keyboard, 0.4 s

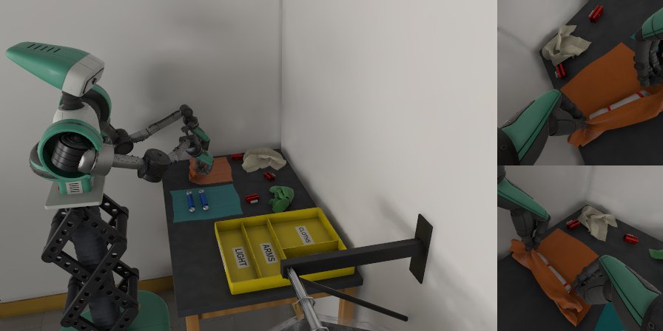R -246 1012 1898, -32 91 26, 88 18 44, 0, tips 14 44 123, 22 52 126, 3 50 125, -13 51 122, -28 53 110. L -270 1009 2049, -31 95 -6, -93 -31 -19, 0, tips 12 -42 125, 18 -54 126, 5 -53 126, -12 -47 122, -28 -49 110. Base. Camera 1069, -1 47 88, 100 3 0

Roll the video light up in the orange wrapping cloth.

L> d5 f2 w2 z18 thumb -4 48 15 index 2 -32 7 middle 0 -23 3 ring 0 -17 0 little -1 -21 1
